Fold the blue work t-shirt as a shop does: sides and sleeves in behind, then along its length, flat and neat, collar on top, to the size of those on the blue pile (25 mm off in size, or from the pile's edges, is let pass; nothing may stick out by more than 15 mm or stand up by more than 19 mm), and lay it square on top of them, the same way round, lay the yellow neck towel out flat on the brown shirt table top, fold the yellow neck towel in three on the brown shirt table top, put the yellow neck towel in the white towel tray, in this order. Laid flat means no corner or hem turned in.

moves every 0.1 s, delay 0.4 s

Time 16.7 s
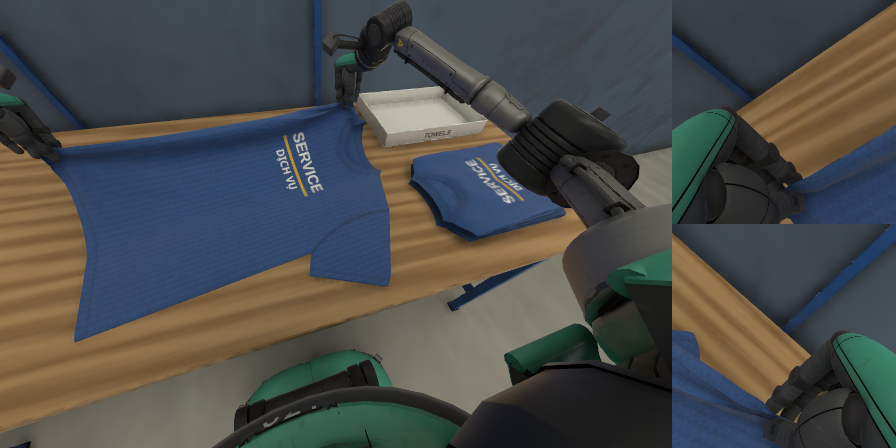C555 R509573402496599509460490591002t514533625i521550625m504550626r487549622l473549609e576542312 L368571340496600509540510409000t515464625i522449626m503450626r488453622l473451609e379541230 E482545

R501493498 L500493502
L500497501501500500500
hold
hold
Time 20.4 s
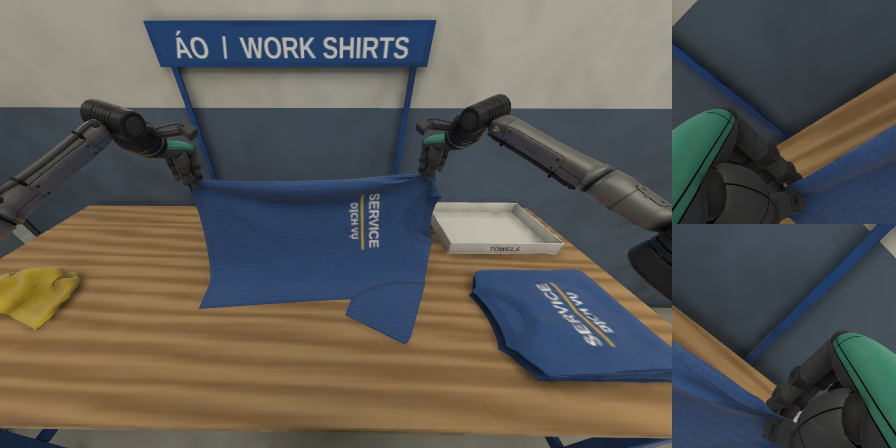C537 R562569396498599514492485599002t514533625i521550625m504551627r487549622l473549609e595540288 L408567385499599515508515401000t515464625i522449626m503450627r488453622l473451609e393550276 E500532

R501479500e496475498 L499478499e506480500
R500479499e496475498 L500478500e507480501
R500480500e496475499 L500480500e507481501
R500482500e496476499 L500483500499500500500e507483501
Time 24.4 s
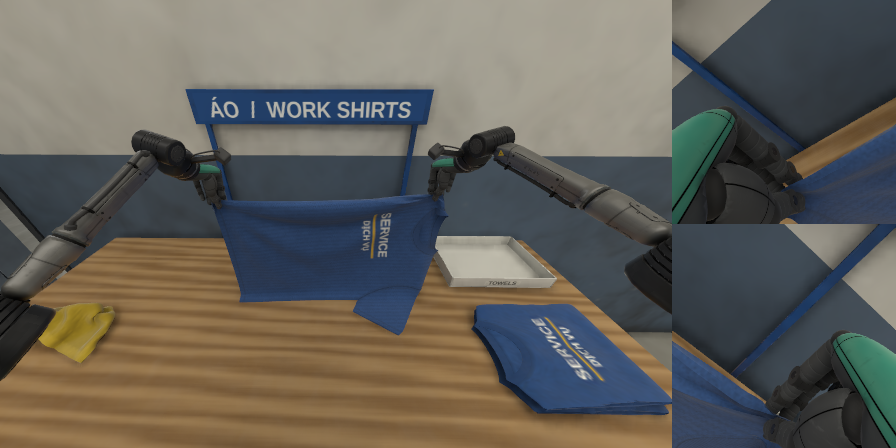C533 R574574400499599513492486599002t514533625i521550625m504551627r487549622l473549609e598543289 L420572389499599514508514401000t515464625i522449626m503450627r488453622l473451609e400561283 E500532

R504499499
hold
hold
hold
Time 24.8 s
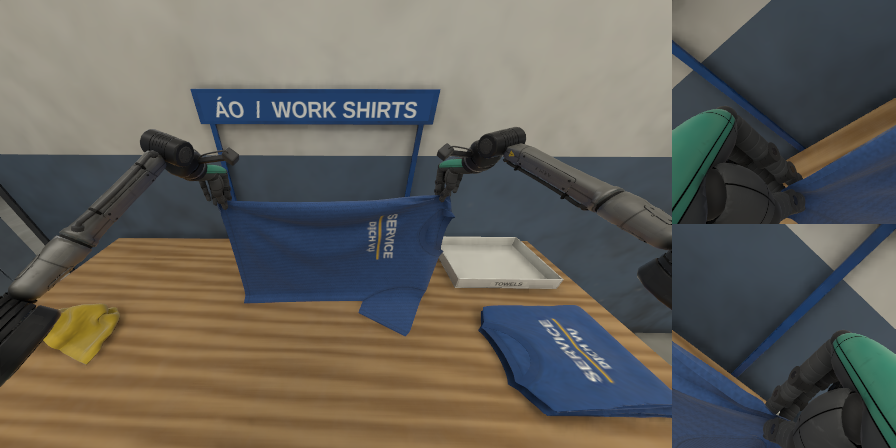C533 R578574399499599513492487599002t514533625i521550625m504551627r487549622l473549609e600543287 L424572388499599514508514401000t515464625i522449626m503450627r488453622l473451609e401562284 E500532

hold
hold
hold
hold
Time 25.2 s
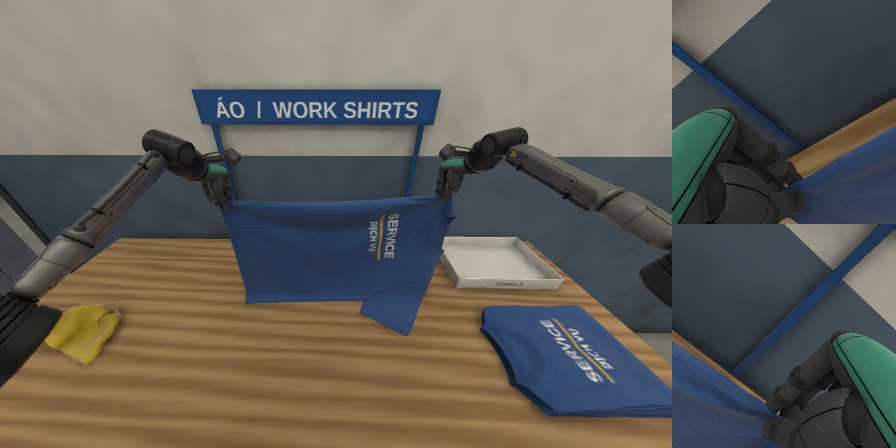C533 R578574399498599513492487599002t514533625i521550625m504551627r487549622l473549609e600543287 L424572388499599514508514401000t515464625i522449626m503450627r488453622l473451609e401562284 E500532

hold
hold
hold
R500493499502500500500 L500493501502500500500
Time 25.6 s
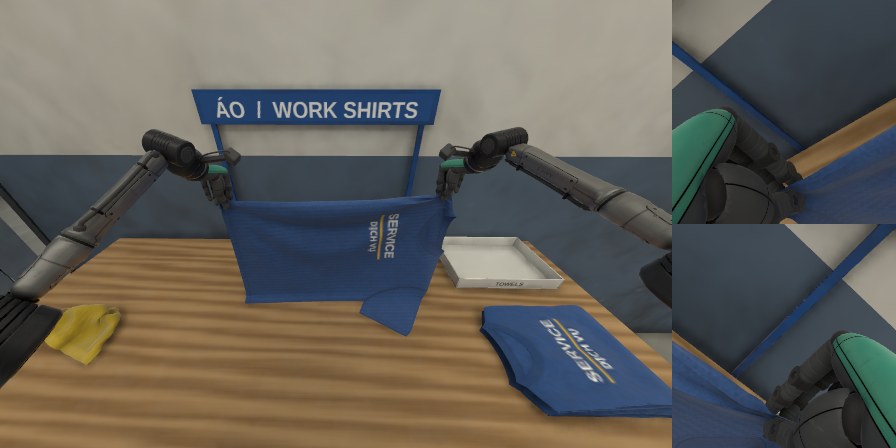C533 R578574399499599513492487599002t514533625i521550625m504551627r487549622l473549609e600543287 L424572388499599514508514401000t515464625i522449626m503450627r488453622l473451609e402562284 E500532

R500485499503501500500 L499486504503501500500
R500477500505502500500 L498477506505501500500
R500472501507502500500 L499471509507502500500
R500467502509502500500 L499467512509502501500
R499465504509502501500t507544476 L498466515509502501500
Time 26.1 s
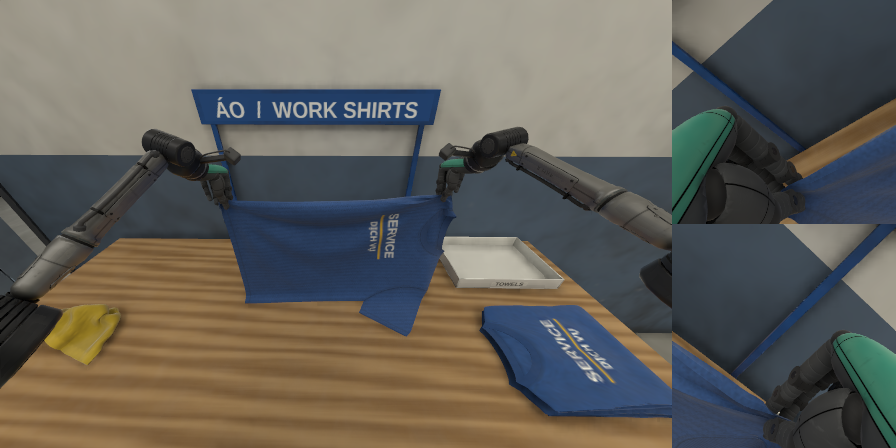C533 R578573399499599515492485599002t514533625i521550625m504551627r487549622l473549609e601542287 L424571389499599515508515402000t515464625i522449626m503450627r488453622l473451609e402561284 E500532

R499467506509502501500 L498467517509502501500
R498469508510502500500 L498469518510502500500
R498470509510502500500 L498471519510502500500
R498472510510502500500 L498473520510502501500
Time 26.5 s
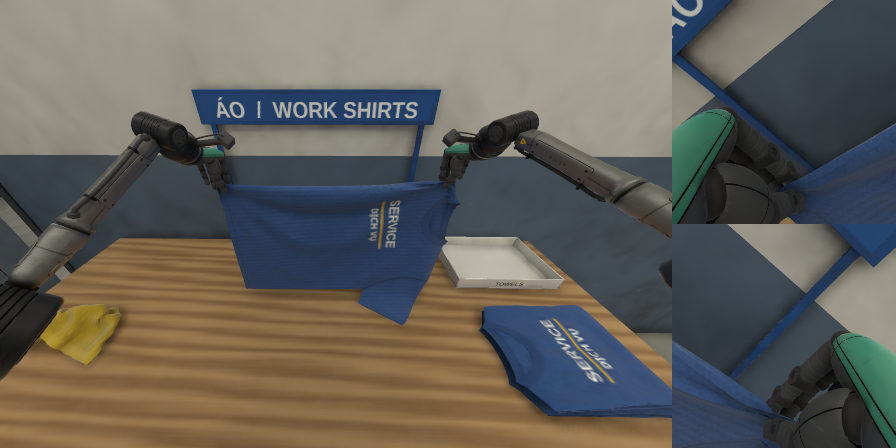C533 R578560401499597526495474596002t514533625i521550626m504551627r487549622l473549609e602539285 L424558394499597526505526404000t516464625i522449626m503450627r488453622l473451609e403557287 E500532

R499474511511502500500 L499475521511502501500
R499477512512502501500 L499477522513502500500
R499479516514501501500 L499479524515501500500
R500481521516500500500 L500480525516500500500
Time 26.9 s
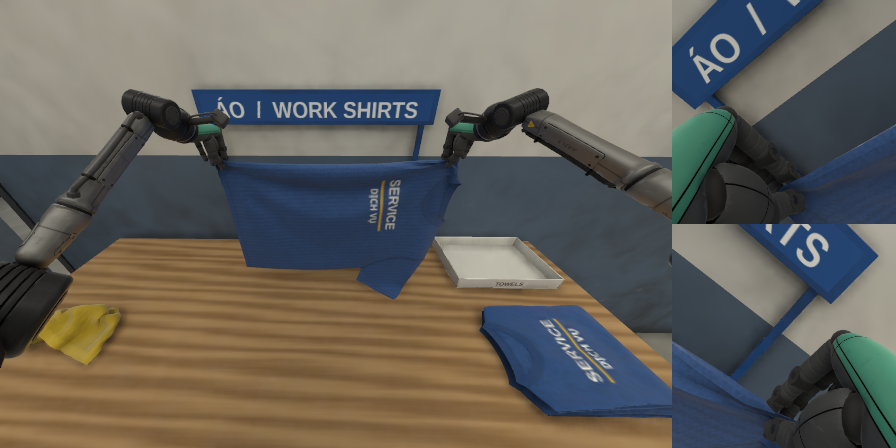C533 R577547405499592539498461592002t514534624i521550626m504551627r487549622l473549609e601536286 L423545402500592538502538408000t516464625i522449626m503450627r488453622l473451609e407552290 E500532

R500483527516500500500 L500482527516500500500
R501484531516501500500 L500484529516500500500
R500487531515501500500 L500487529515499500500
R501489530514500500500 L500489527514499500500
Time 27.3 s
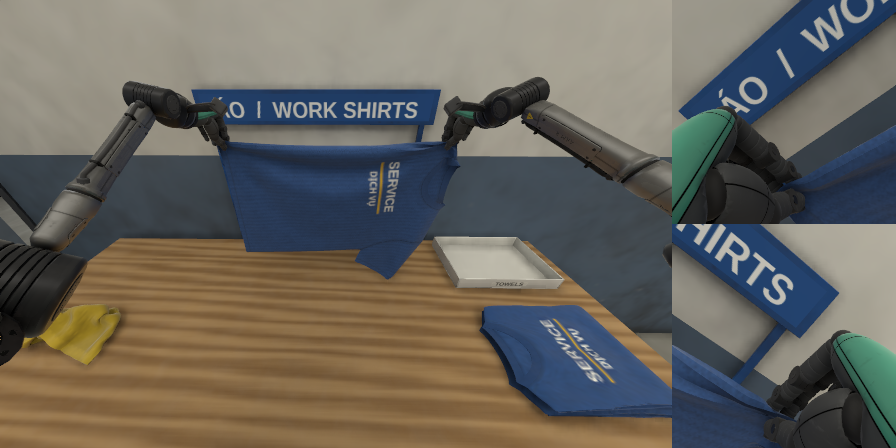C533 R576537412500583556500444583002t514534624i521550626m504551627r487549622l473549609e599536288 L422536413500583555500555417000t516464625i522449626m503450627r488453622l473451609e411550293 E500532

R501492524511500500500 L500491521511500500500
R501494517508501500500 L500494515508500501500
R501496509505501500500 L499496507505499501500
hold
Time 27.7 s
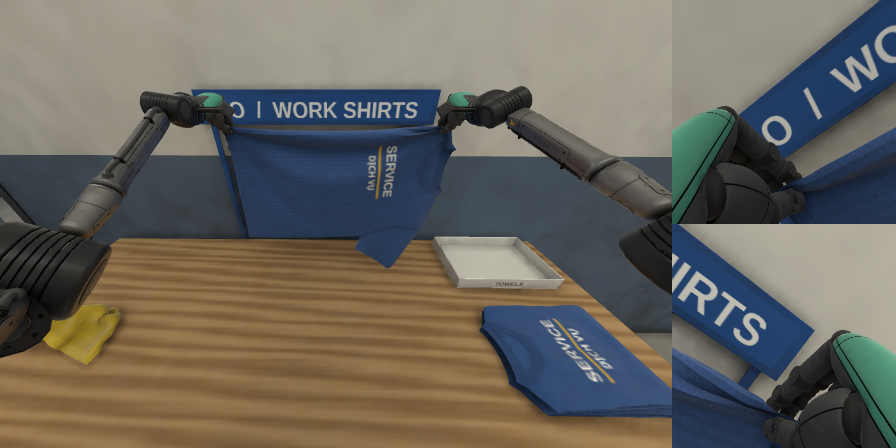C533 R576530426499569572500428569002t514534624i521551626m504551627r487549622l473549609e589536294 L422529426500569572500572431000t516464625i522449626m503450627r488453622l473451609e419545297 E500532

hold
hold
hold
L500500500
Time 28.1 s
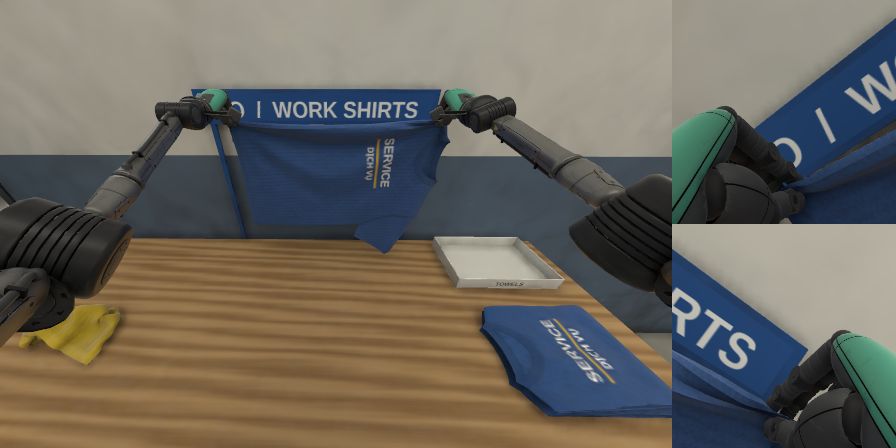C533 R577528432500562579500421562002t514534624i521551626m504551627r487549622l473549609e582535297 L422527432499562579500579438000t516464625i522449626m503450627r488453622l473451609e423542299 E500532

hold
hold
hold
hold
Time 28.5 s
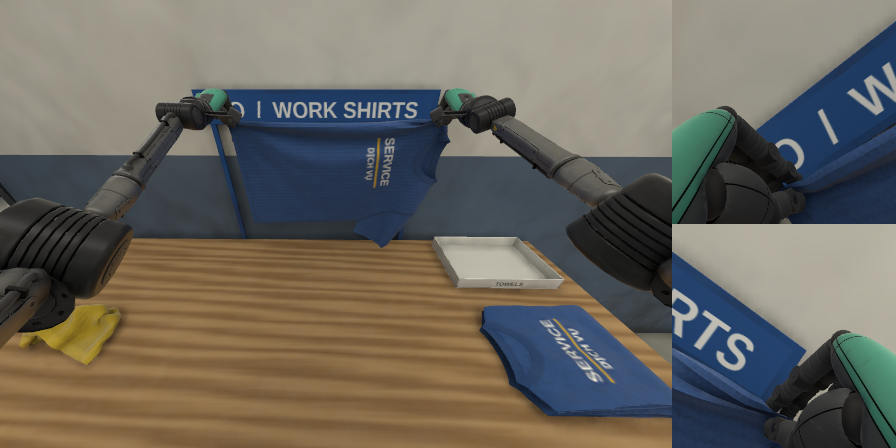C533 R577528432500562579500421562002t514534624i521551626m504551627r487549622l473549609e582535297 L422526432499562579500579438000t516464625i522449626m503450627r488453622l473451609e423542299 E500532

hold
hold
hold
hold
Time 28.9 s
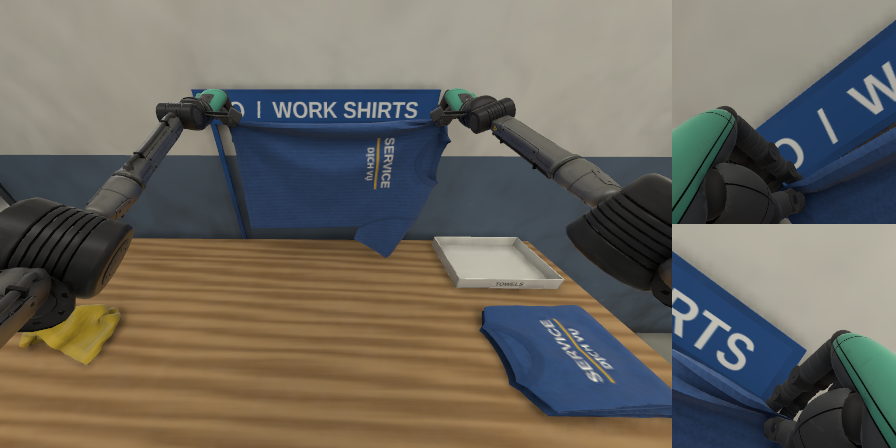C533 R577528432500562579500421562002t514534624i521551626m504551627r487549622l473549609e582535297 L422527432499562579500579438000t516464625i522449626m503450627r488453622l473451609e424542299 E500532

hold
hold
hold
hold
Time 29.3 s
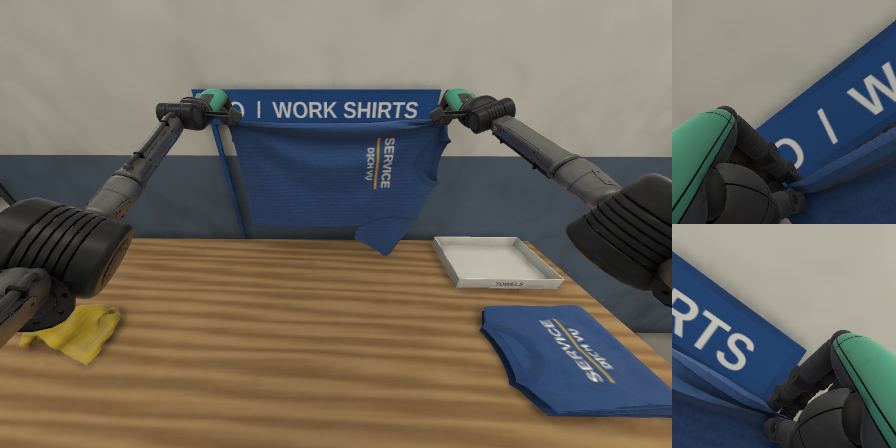C533 R577528432500562579500421562002t514534624i521551626m504551627r487549622l473549609e582535297 L422527432499562579500579438000t516464625i522449626m503450627r488453622l473451609e424542299 E500532

hold
hold
hold
hold
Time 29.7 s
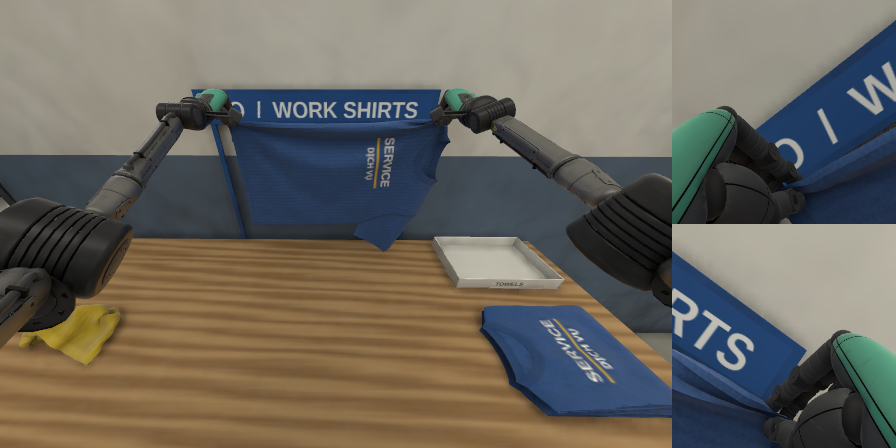C533 R577528432500562579500421562002t514534624i521551626m504551627r487549622l473549609e582535297 L422527432499562579500579438000t516464625i522449626m503450627r488453622l473451609e424542299 E500532

hold
hold
hold
hold
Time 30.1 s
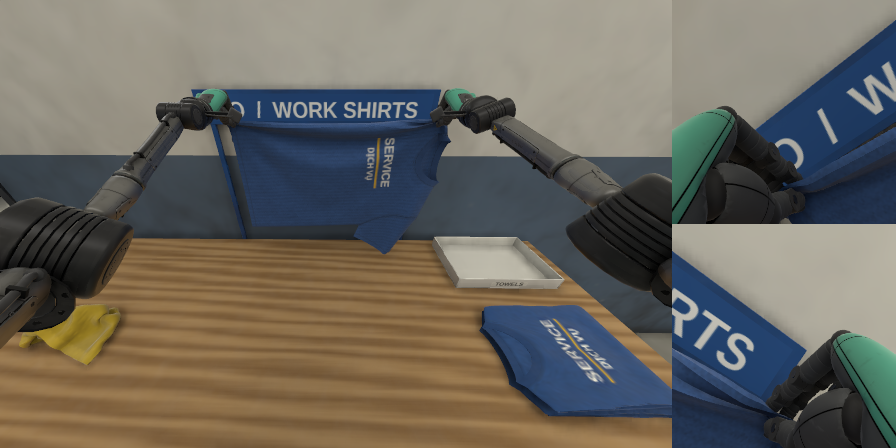C533 R577528432500562579500421562002t514534624i521551626m504551627r487549622l473549609e582535297 L422527432499562579500579438000t516464625i522449626m503450627r488453622l473451609e424542299 E500532

hold
hold
hold
hold
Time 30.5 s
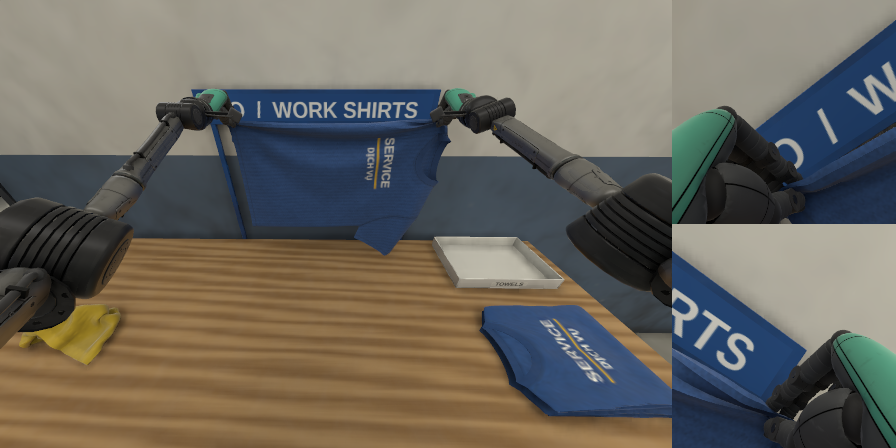C533 R577528432500562579500421562002t514534624i521551626m504551627r487549622l473549609e582535297 L422527432499562579500579438000t516464625i522449626m503450627r488453622l473451609e424542299 E500532

hold
hold
hold
hold
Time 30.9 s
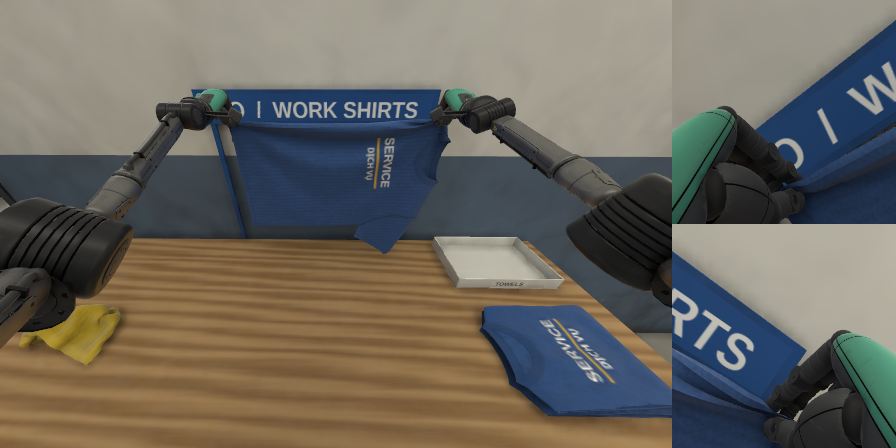C533 R577528432500562579500421562002t514534624i521551626m504551627r487549622l473549609e582535297 L422527432499562579500579438000t516464625i522449626m503450627r488453622l473451609e424542299 E500532

hold
hold
hold
hold
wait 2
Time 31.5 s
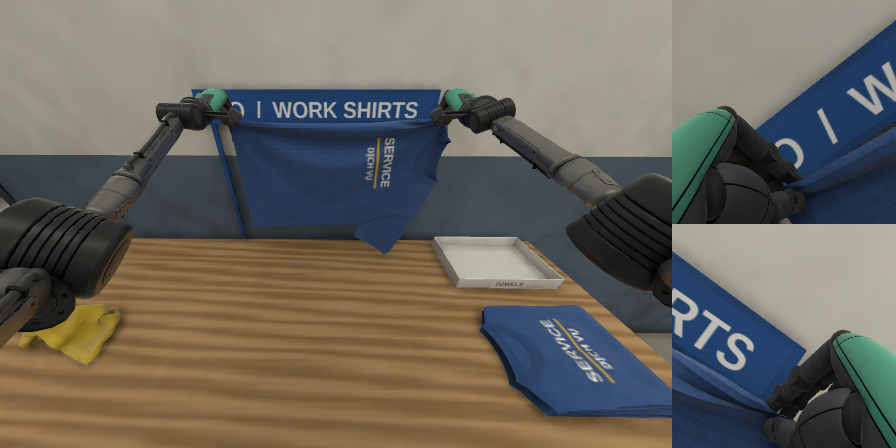C533 R577528432500562579500421562002t514534624i521551626m504551627r487549622l473549609e582535297 L422527432499562579500579438000t516464625i522449626m503450627r488453622l473451609e424542299 E500532

R500504496499500500500 L500504495499500500500
R500509491498500500500 L500509491497501500500
R500516485496500500500 L499516486496500500500
R500520481494500500500 L500520481495500500500
R501524477494500500500 L500524477494500500500e477526486
